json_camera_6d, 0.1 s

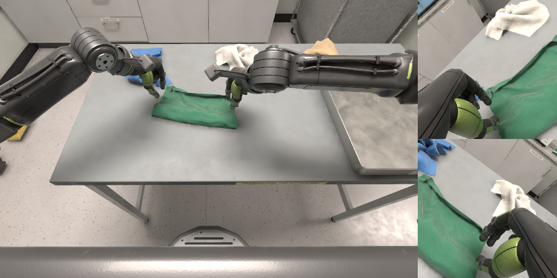R 67 -113 582, -13 51 85, -5 -86 51, 22, tips 15 29 124, 24 65 125, 6 66 125, -10 40 66, -22 39 60. L -149 -149 608, 12 55 83, -38 80 -47, 10, tips 15 -29 124, 15 -65 125, 6 -43 74, -10 -40 66, -22 -39 60. Base. Head 0 58. Camera 1326, 0 -53 -85
{"right": {"position": [0.067, -0.113, 0.582], "rotation": [-0.991, -0.020, -0.134, -0.052, -0.861, 0.506], "gripper": 0.022, "thumb": [0.015, 0.029, 0.124], "index": [0.024, 0.065, 0.125], "middle": [0.006, 0.066, 0.125], "ring": [-0.010, 0.040, 0.066], "little": [-0.022, 0.039, 0.060]}, "left": {"position": [-0.149, -0.149, 0.608], "rotation": [0.918, 0.257, -0.302, -0.379, 0.797, -0.471], "gripper": 0.010, "thumb": [0.015, -0.029, 0.124], "index": [0.015, -0.065, 0.125], "middle": [0.006, -0.043, 0.074], "ring": [-0.010, -0.040, 0.066], "little": [-0.022, -0.039, 0.060]}, "base": [0.000, 0.000, 0.000], "head": [-0.002, 1.013]}

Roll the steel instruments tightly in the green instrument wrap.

{"right": {"position": [0.064, -0.099, 0.569], "rotation": [-0.985, -0.147, -0.090, 0.080, -0.854, 0.514], "gripper": 0.022, "thumb": [0.015, 0.028, 0.125], "index": [0.024, 0.065, 0.125], "middle": [0.006, 0.065, 0.125], "ring": [-0.010, 0.040, 0.066], "little": [-0.022, 0.039, 0.060]}, "left": {"position": [-0.157, -0.134, 0.596], "rotation": [0.950, 0.152, -0.274, -0.276, 0.823, -0.497], "gripper": 0.010, "thumb": [0.015, -0.029, 0.124], "index": [0.015, -0.064, 0.125], "middle": [0.006, -0.043, 0.075], "ring": [-0.010, -0.040, 0.066], "little": [-0.022, -0.039, 0.060]}, "base": [0.000, 0.000, 0.000], "head": [-0.002, 1.012]}
